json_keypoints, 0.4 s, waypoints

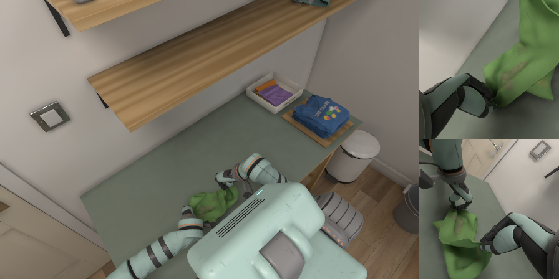R 389 -164 905, 3 2 -100, 85 53 4, 0, tips 11 30 105, 16 39 104, 4 40 105. L 412 -10 791, 2 0 -100, -96 28 -2, 0, tips 13 -34 102, 17 -46 104, 3 -47 104. Base. Camera 63 92 1720, 52 -34 -78, -62 -78 -7
{"right": {"points": [385.3, -165.8, 1025.4, 380.5, -168.9, 905.1, 397.5, -158.3, 905.8], "thumb": [11.1, 30.4, 105.3], "index": [16.4, 39.1, 104.3], "middle": [4.0, 40.4, 105.0]}, "left": {"points": [410.1, -10.1, 911.3, 402.5, -7.5, 791.2, 421.8, -13.1, 791.5], "thumb": [13.2, -33.9, 102.1], "index": [17.0, -46.1, 104.0], "middle": [3.4, -47.2, 103.9]}, "base": [0.0, 0.0, 0.000]}

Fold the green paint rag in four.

{"right": {"points": [386.7, -167.2, 1025.7, 381.8, -170.3, 905.4, 398.7, -159.5, 906.1], "thumb": [14.3, 47.4, 99.5], "index": [16.5, 30.8, 100.4], "middle": [4.2, 36.7, 103.3]}, "left": {"points": [410.7, -9.1, 916.6, 402.8, -6.4, 796.5, 422.4, -12.1, 796.8], "thumb": [13.9, -39.3, 100.3], "index": [17.2, -41.1, 102.0], "middle": [3.4, -45.2, 103.2]}, "base": [0.0, 0.2, 0.000]}
